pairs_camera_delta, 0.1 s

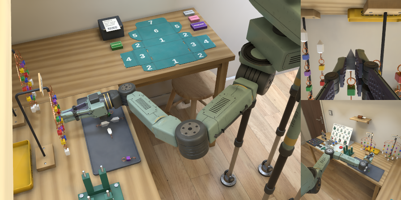R -315 56 1189, -94 32 -12, 31 66 -68, 13. Base. Camera 983, -4 -71 -71

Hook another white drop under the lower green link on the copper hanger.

position x=+0 y=+2 z=+1 grip=-4 | base forward=+0 left=+0 turn_left=+0.0
